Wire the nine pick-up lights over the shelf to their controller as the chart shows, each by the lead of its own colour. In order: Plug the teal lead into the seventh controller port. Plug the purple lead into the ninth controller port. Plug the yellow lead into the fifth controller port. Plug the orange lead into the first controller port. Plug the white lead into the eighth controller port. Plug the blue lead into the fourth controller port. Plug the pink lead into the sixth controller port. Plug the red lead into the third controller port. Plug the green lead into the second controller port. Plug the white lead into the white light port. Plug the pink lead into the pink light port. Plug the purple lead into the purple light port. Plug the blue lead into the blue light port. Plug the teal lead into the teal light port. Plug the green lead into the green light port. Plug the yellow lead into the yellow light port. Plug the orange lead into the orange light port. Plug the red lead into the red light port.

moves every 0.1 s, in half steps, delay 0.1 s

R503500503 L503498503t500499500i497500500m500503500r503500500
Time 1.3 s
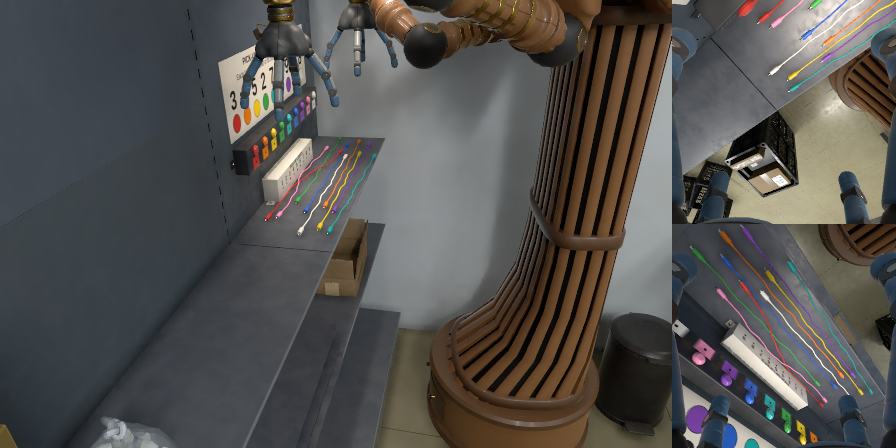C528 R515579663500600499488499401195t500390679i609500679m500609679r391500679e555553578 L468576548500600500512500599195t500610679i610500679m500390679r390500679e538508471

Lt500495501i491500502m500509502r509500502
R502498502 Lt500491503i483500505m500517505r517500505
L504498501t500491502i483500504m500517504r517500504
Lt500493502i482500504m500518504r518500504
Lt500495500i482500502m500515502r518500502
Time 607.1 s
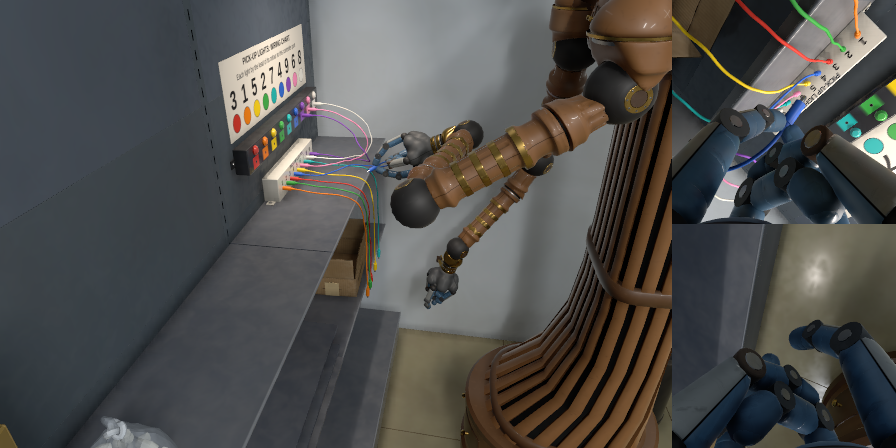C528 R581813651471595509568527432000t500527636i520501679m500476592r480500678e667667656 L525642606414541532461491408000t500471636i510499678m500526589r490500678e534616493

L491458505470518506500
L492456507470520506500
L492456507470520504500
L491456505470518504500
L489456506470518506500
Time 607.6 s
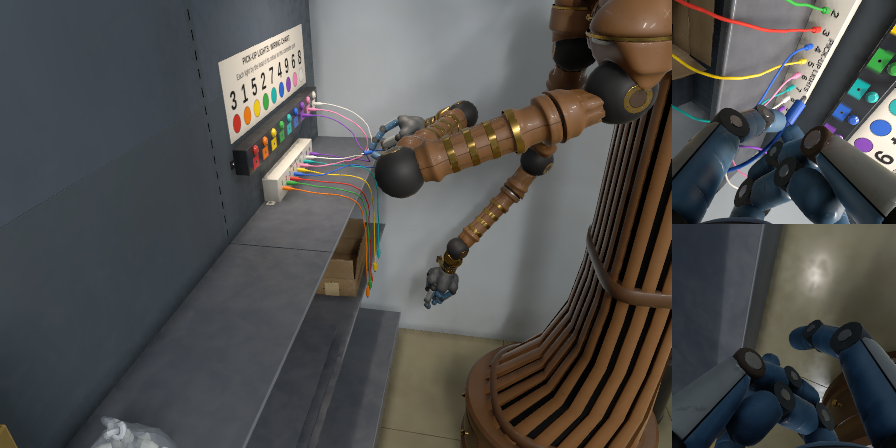C528 R581813651471595509568527432000t500528637i520501679m500475592r480500678e667667656 L523632609418545535448465422000t500471636i510499678m500526590r490500678e528601495

L489458506470520506500
Rt500507485 L491458505472520506500
Rt500507486 L491456505472518506500e486426503
L491456505470518506500
L490458508470520504500
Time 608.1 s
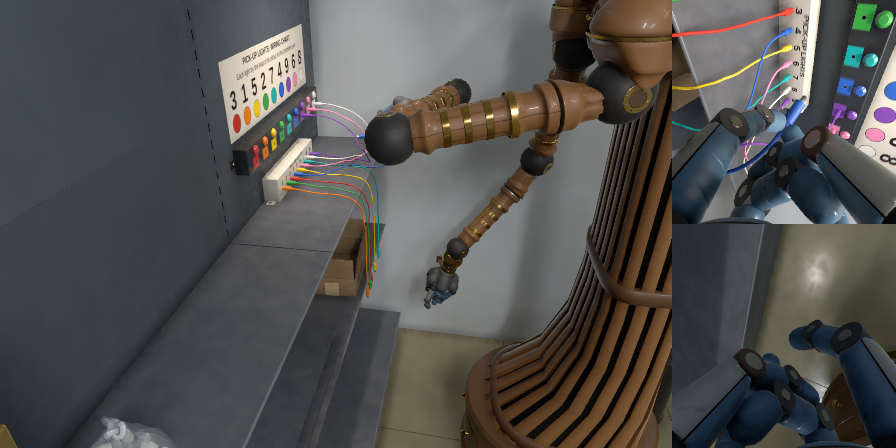C528 R581813651471595509568527432000t500528637i520501679m500476592r480500678e667667656 L520620611421549536439442445000t500472636i510499678m500526590r490499678e524582496

L480462516473522501500
Rt500506485 L466468525474522499500
L450480539478524491500
L438490552484526485500
L427500558491526480500
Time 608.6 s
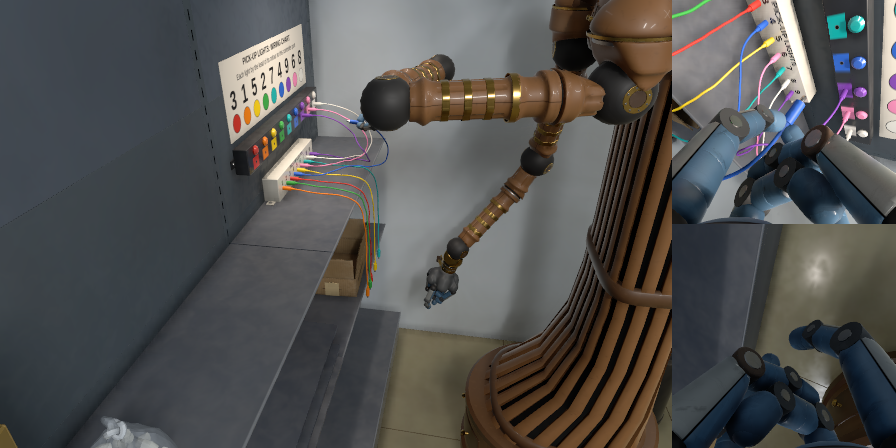C528 R581813651471595509568527432000t500528636i520501679m500475591r480500678e668667656 L512612618428559537431432476000t500471636i510499678m500526589r490499678e522565496

L424508561495522479500
Rt500507486 L421512560496520478500e502504518
L419514554498518482500e501508525
L419510540500512487500e501512525
L427508526502506493500e502512523
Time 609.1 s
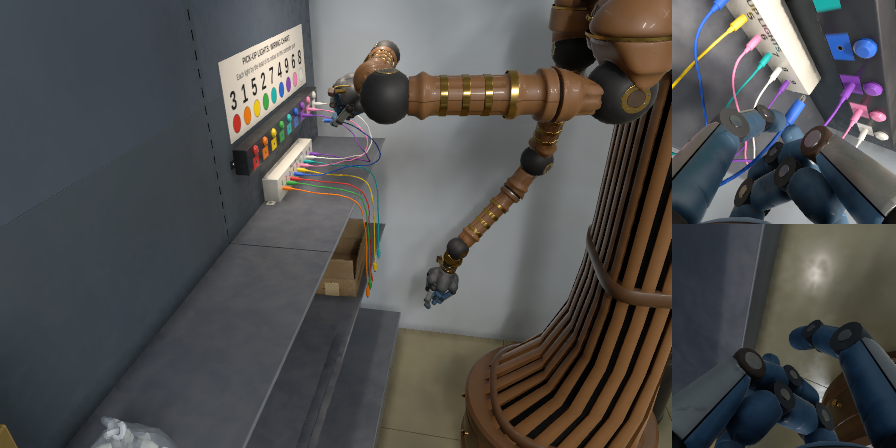C528 R581813651471595509568527432000t500528636i520501679m500475592r480500678e667667656 L489616637451575544416446498000t500471636i510499678m500526590r490499678e523564502

L441506513
L460504506
L479502501503500501500
hold
L501500496
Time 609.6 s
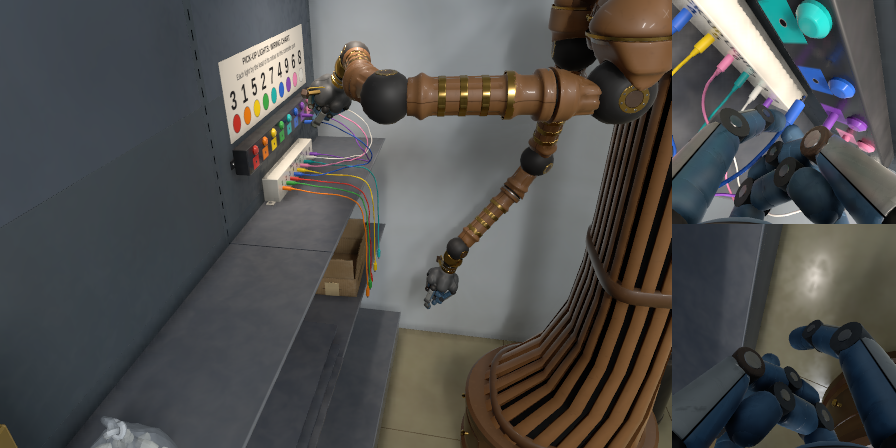C528 R581813651471595509568527432000t500528636i520501679m500475592r480500678e668667656 L477617641453576546415448499000t500472636i510499678m500526590r490499678e523565505

hold
Rt500507486
hold
L499498498
L495496498501500502500
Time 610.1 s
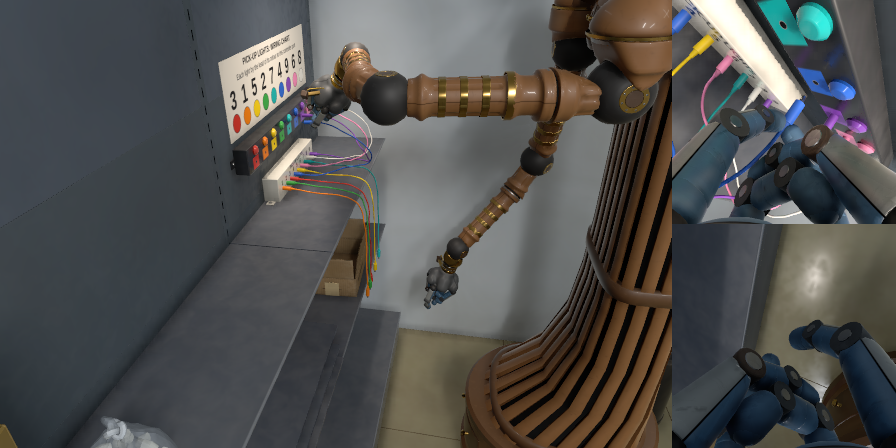C528 R581813651471595509568527432000t500528637i520501679m500475592r480500678e668667656 L477617641453575546415448499000t500471636i510499678m500526590r490499678e523566505

L491496499
L489498500499502503500
L491498499
Rt500507485 L493496498501500502500
Rt500507486 L495496498
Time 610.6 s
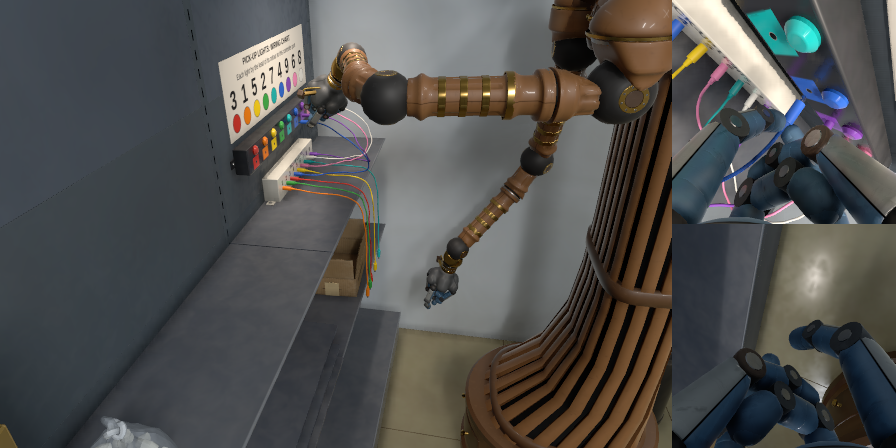C528 R581813651471595509568527432000t500528636i520501679m500476592r480500678e668667656 L474617642452575546416446500000t500471636i510499678m500526590r490499678e523566506

L497498497
L497498499
L498498501
Rt500506485 L498498501
L495498498
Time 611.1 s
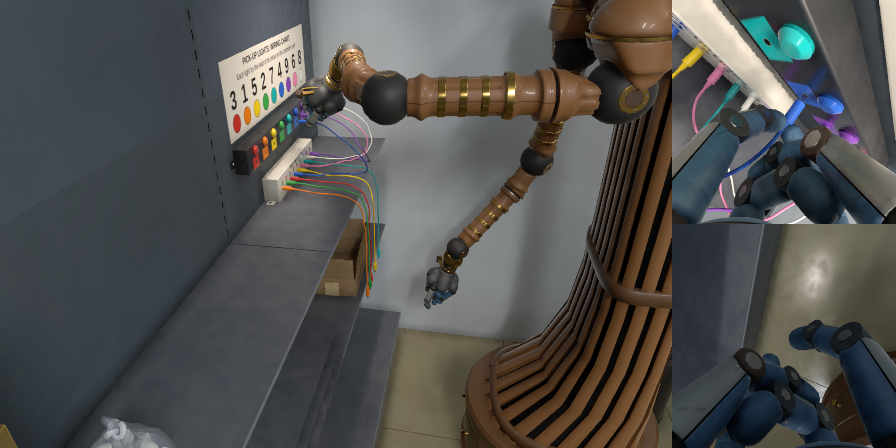C528 R581813651471595509568527432000t500528637i520501679m500476592r480500678e668667656 L472617642452575546416446500000t500471636i510499678m500526590r490499678e523566507

L492496496
L492494496
L493496498
Rt500507486
Li491504494m500499513r509503494
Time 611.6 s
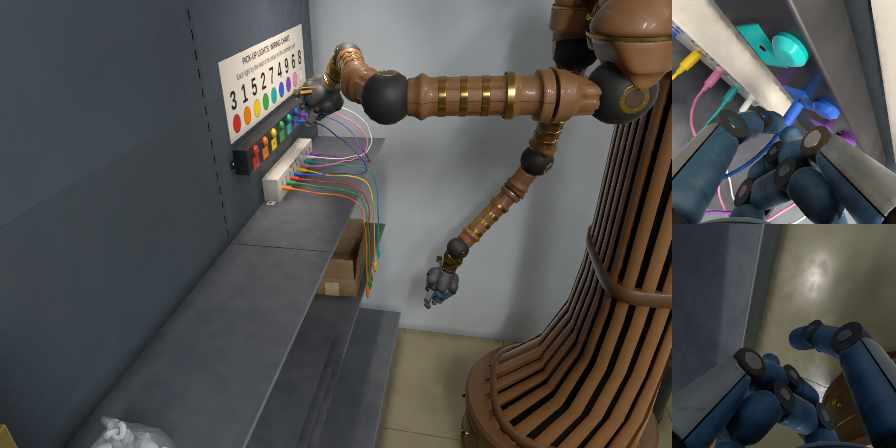C528 R581813651471595509568527432000t500527636i520501679m500475592r480500678e668667656 L471617642452575546416446500000t500472636i510497678m500526590r490497678e523566507

Li486507491r514506491
Li485509490r515508490
L496498499i485511490r515509490
L489496500t500495486i485510490r515508490
L485496501r515506490
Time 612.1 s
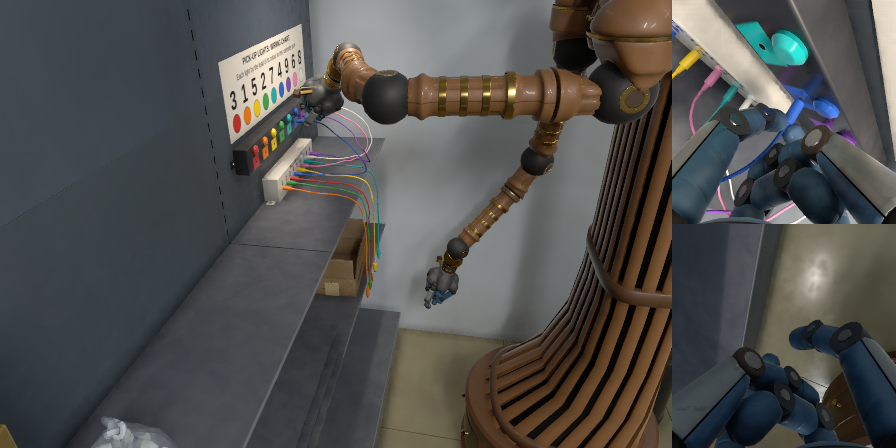C528 R581813651471595509568527432000t500528636i520501679m500475592r480500678e668667656 L471617643452575546416446500000t500471636i510501678m500526590r490502677e523566507

L479496501
L475496501
L474498499
Rt500507486 L474500499t500494488
L477500500
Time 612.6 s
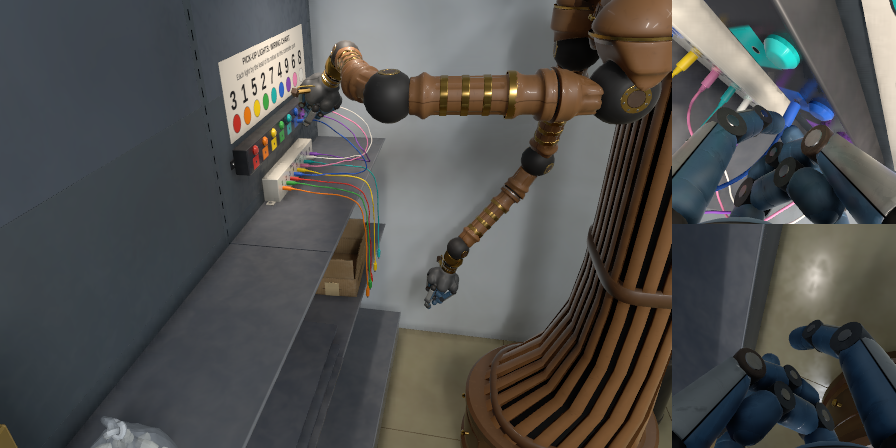C528 R581813651471595509568527432000t500528636i520501679m500476592r480500678e667667655 L470616643453575546415447500000t500471636i510497677m500526590r490498677e524566509

L482500498t500494486
L490502497i491508495
L496504495
L502504495t500494489e499496498
L502502495
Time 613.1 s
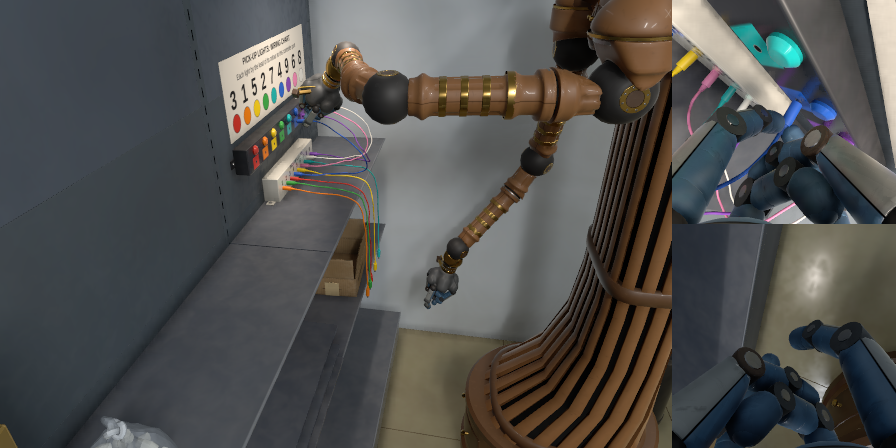C528 R581813651471595509568527432000t500528637i520501679m500475591r480500678e667667655 L471617643453575546415447500000t500472636i511499677m500526590r490501677e524567508

Rt500507485
Rt500507486
hold
hold
L497498497
Rt500506485 Li507500500r497501499
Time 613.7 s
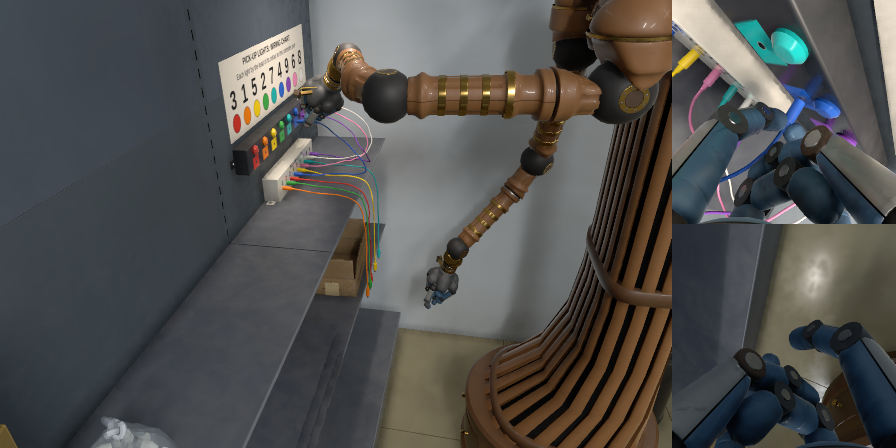C528 R581813652471595509568527432000t500528637i520501679m500476592r480500678e667667656 L471617643452575546416446500000t500472636i511501677m500526590r490503677e523566507

Li507500501r493500501
Li507500501r493500501
Li507500500r493500500
Lt500494487i503500500r495499501
Rt500507486 Lt500494486i500499501r498498502
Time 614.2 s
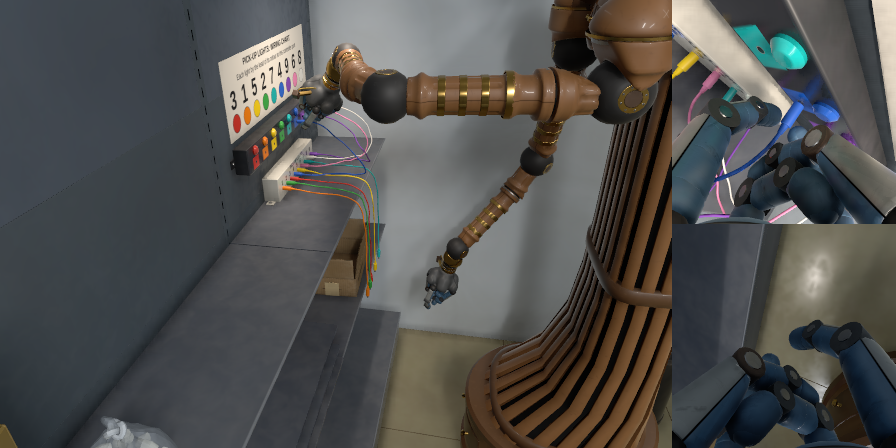C528 R580813651471595509568527432000t500527636i520501679m500475592r480500678e667667656 L470617643452575546416446500000t500471636i519501678m500526590r484503677e524566507

Li498499501r500498502
Li497499501r502498501
hold
Lt500494487
hold
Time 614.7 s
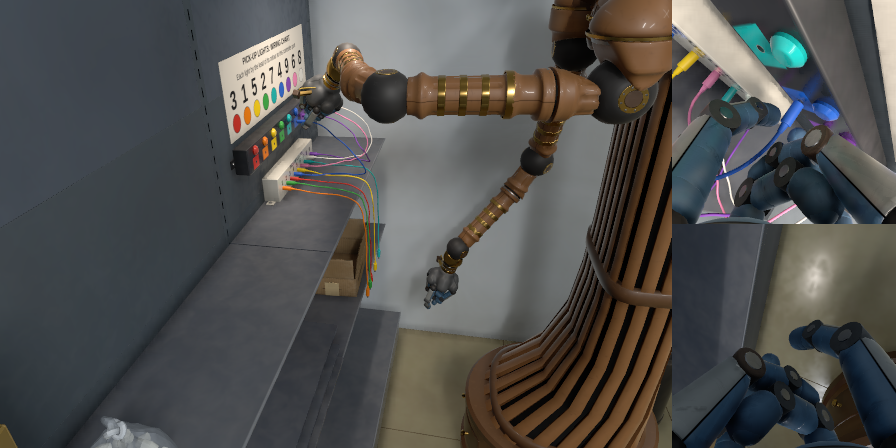C528 R581813651471595509568527432000t500528636i520501679m500475592r480500678e668667656 L470617643452575546416446500000t500472636i518500679m500526590r482500679e524566507

hold
hold
Lt500494486
hold
Rt500507486 L503498497
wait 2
Rt500507485 Lt500494487
hold
L503498497500498500500
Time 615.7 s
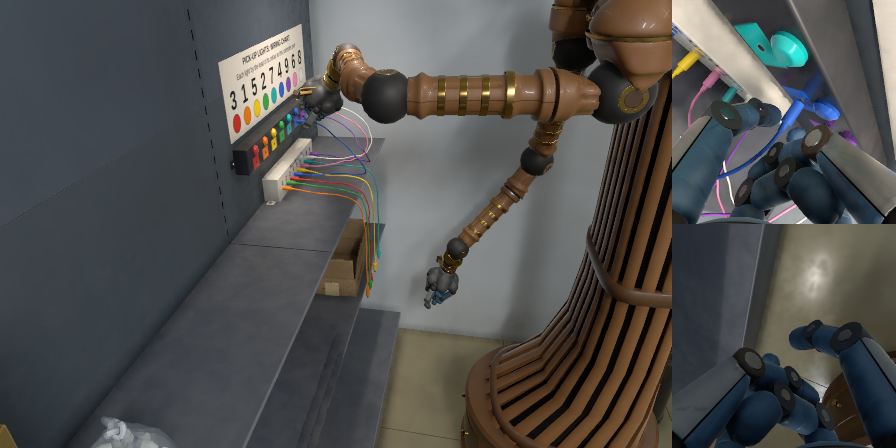C528 R581813651471595509568527432000t500528637i520501679m500475592r480500678e668667656 L471617643452575546416446500000t500472636i517500679m500526590r483500679e524566507

L503500497502498499500
L503500497502498499500t500494486
Rt500507486 L502500495502496499500
L503500497
hold
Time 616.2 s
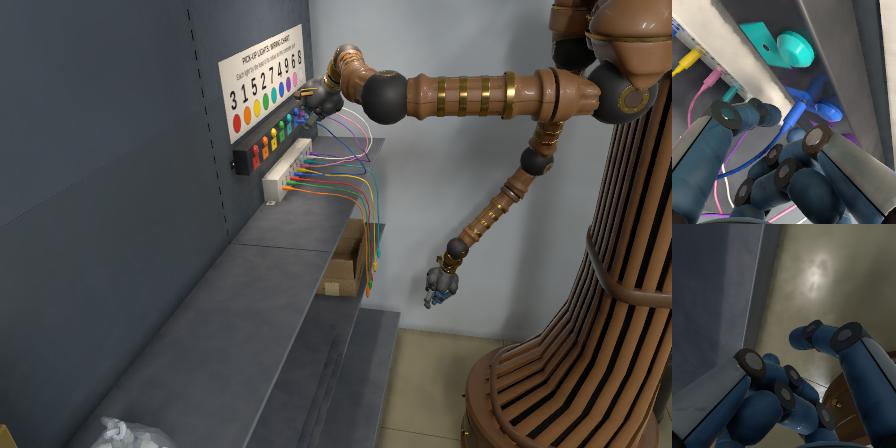C528 R581813651471595509568527432000t500528637i520501679m500476592r480500678e668667656 L471618643451574546416447497000t500471636i517500679m500526589r483500679e523566507

hold
Rt500506485 Lt500494487
Li493500499r507500499
Li490500497r509500497
Li489500496r510500496
Lt500494486i489500495r511500495
Li487500493r511500495
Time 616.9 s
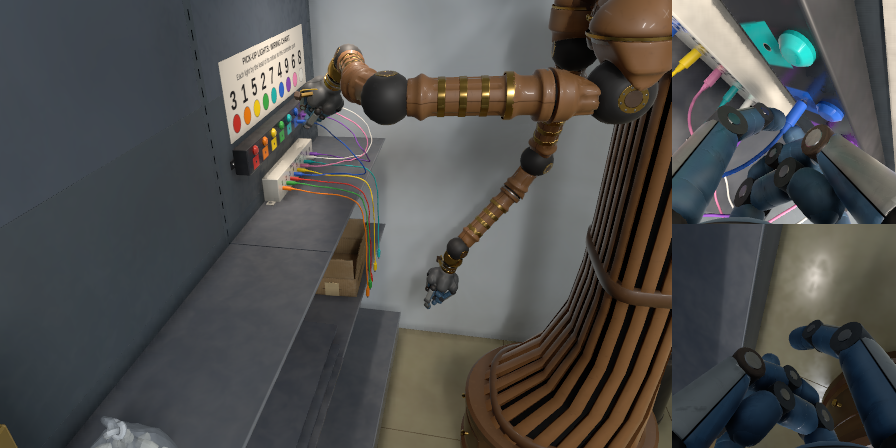C528 R581813651471595509568527432000t500527636i520501679m500475592r480500678e668667656 L471618643451574546416447497000t500472636i511500678m500526590r489500678e524566507

Rt500507486 Li486500491r512500494
Lt500494488i485500490r514500492
Lt500494489r515500491
hold
Lt500494488
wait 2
L496496499
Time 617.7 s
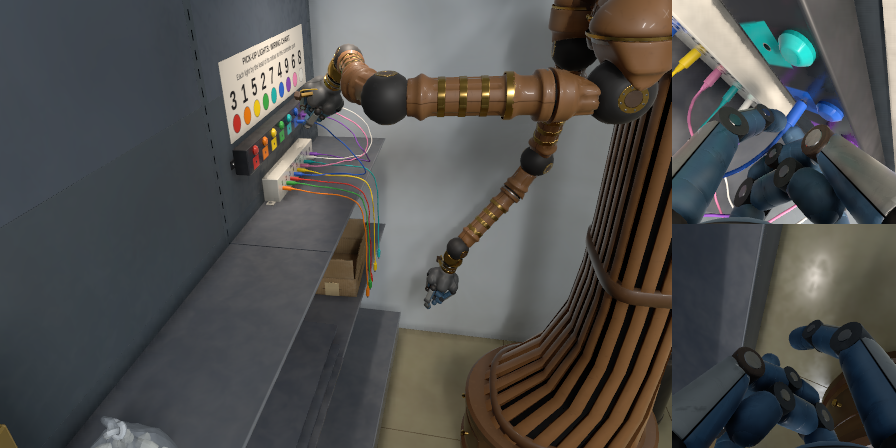C528 R581813651471595509568527432000t500528636i520501679m500475592r480500678e668667656 L471618643451574546416447497000t500471636i510500678m500526590r489500678e524566507

L490496501
Rt500507486 L488496502
L485496501500500500500
L480498498r509504495
Rt500507485 L477498495t500495486r514508492
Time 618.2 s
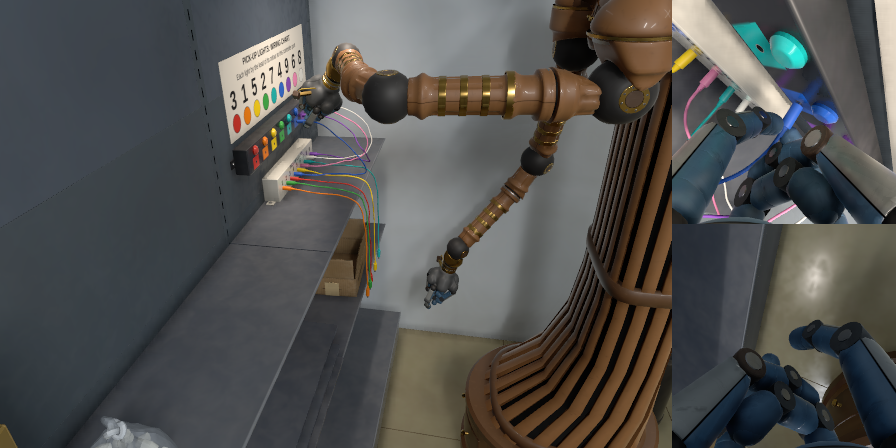C528 R581813651471595509568527432000t500528637i520501679m500476592r480500678e668667656 L470617644452575546415447497000t500471636i510495677m500526590r489496678e524566509

L482498496i488505493r515511491
L489498498t500494486
L496500495t500494489r512510493
L504502494i487506492
Rt500507486 L508502493
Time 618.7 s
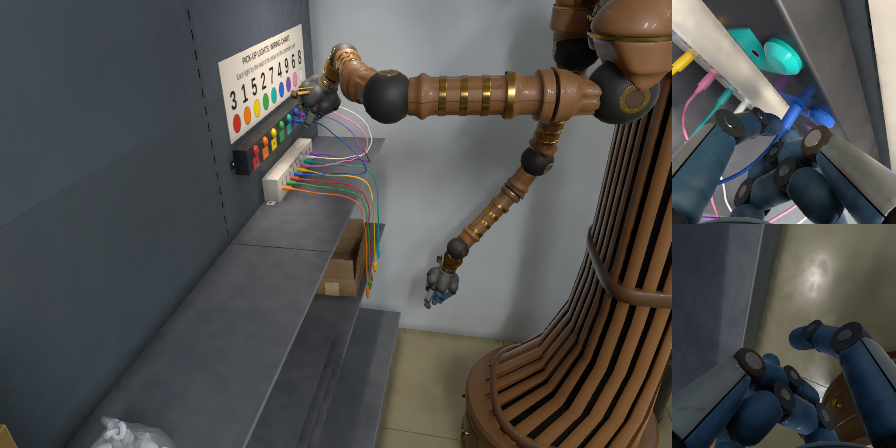C528 R581813651471595509568527432000t500528636i520501679m500476592r480500678e667667656 L469617644452575546415447497000t500472636i510495677m500526590r489496678e524567509

L510502492
L508500493
hold
Rt500506485
hold
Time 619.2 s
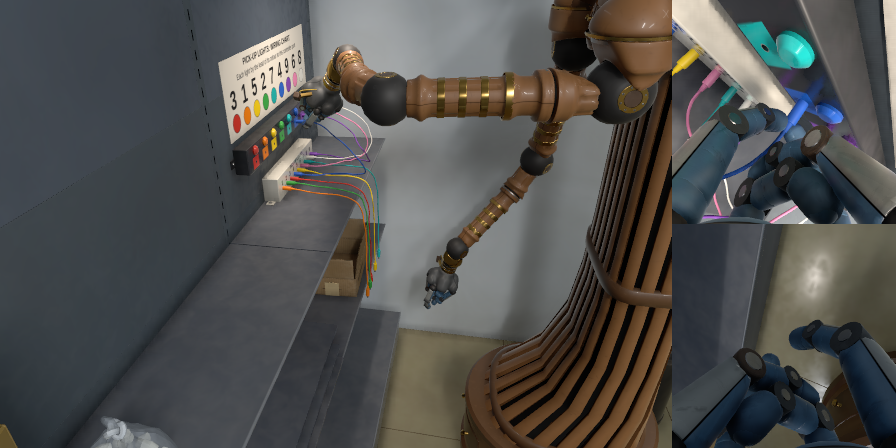C528 R580813652471595509568527432000t500528637i520501679m500476592r480500678e667667656 L470618643452575546415447497000t500472636i510501677m500526590r489502678e524567508

hold
Li507500501r493500501
Lt500494488
Lt500494487i507500501r493500501
Rt500507486 Lt500494485i507500500r493499500
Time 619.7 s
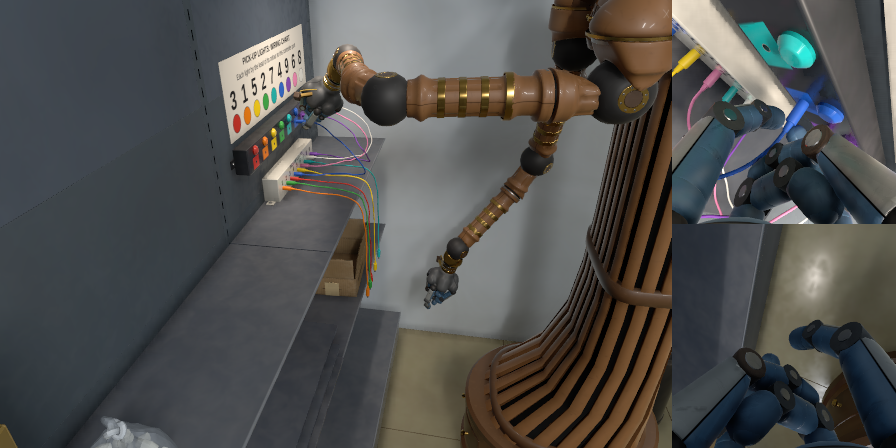C528 R581813651471595509568527432000t500527636i520501679m500475592r480500678e668667656 L470618643452575546415447497000t500471636i515502677m500526590r484502678e524567508

Lt500494486i502499500r498499500
Lt500494489i500499501r500498500
Lr502499500
Li499499501m500499513r502499500
hold
hold
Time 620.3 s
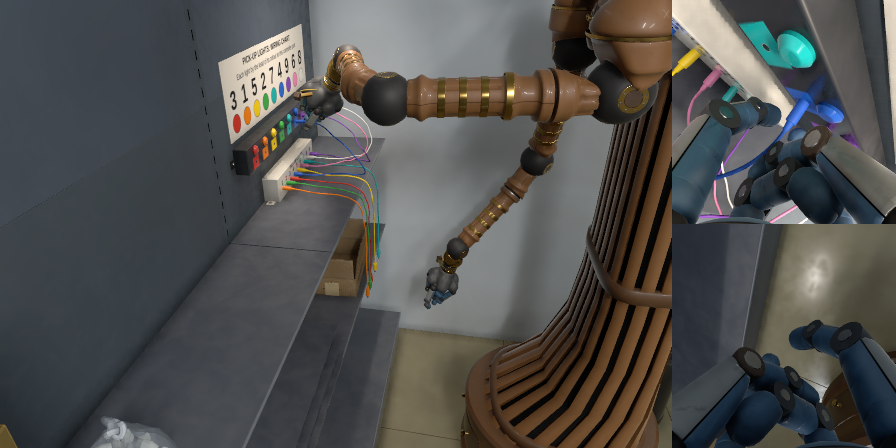C528 R581813651471595509568527432000t500528636i520501679m500475592r480500678e668667656 L471618643452575546415447497000t500471636i518500679m500526590r482501678e524567508

L523484494t500494488
L545470488t500494487
Rt500507486 L568466482t500494486e498480482
L586472478e498482475
L598488476502496499500e498492477
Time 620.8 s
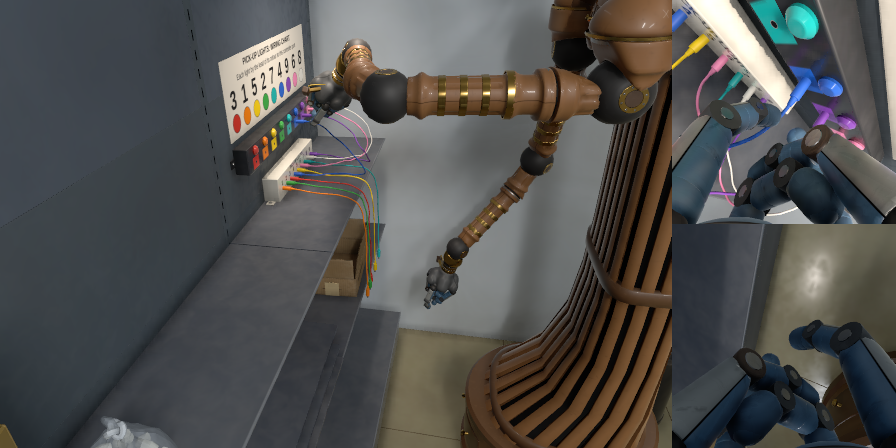C528 R581813651471595509568527432000t500528636i520501679m500476592r480500678e668667656 L479613641451574546415447497000t500471636i518500679m500526590r482500679e523564504

Rt500507485 L600504477506490498500e498506484
L590522479510482499500e501526496
L579538483516474498500t500494486e501546502
L569548486520470497500t500494487e503556516
L562548489520468497500
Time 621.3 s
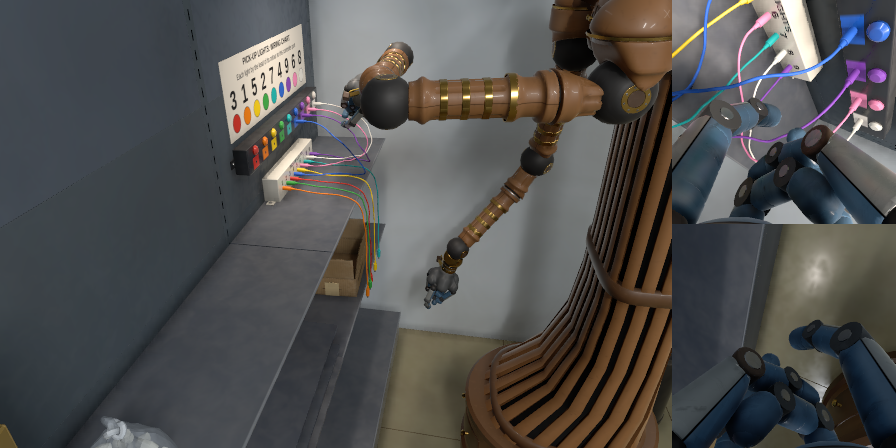C528 R581813652471595509568527432000t500528636i520501679m500476592r480500678e667667656 L504616635446570546417448481000t500472636i518500679m500526590r482500679e523568500

Rt500507486 L559548487518468498500
L559548487519470500500
L559548487519470500500t500494486
L557548488519468500500
Rt500506485 L555548489521468499500
